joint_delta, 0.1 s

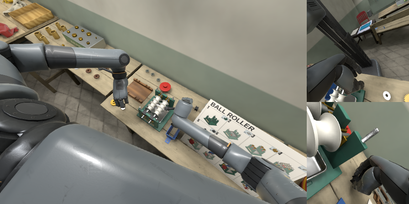R joints 29 20 -72 79 -6 -69 74, 521 -26 822, 1 -22 -98, 100 5 -1, 13, tips 17 32 123, 25 63 125, 6 62 124, -13 40 61. L joints 40 81 -63 115 110 -84 -117, 361 304 970, 0 1 -100, 89 45 1, 21, tips 17 -28 123, 25 -65 125, 6 -65 125, -13 -40 67. Torso joints 810. Base. Head 22 60. Camera 112 25 1547, 46 18 -87, 37 -93 0

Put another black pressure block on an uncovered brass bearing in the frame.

R500501501502500499499487t503519493i499490497m500490496r500500498 Lt500500500i500499500m500500500r500500499 B500500500
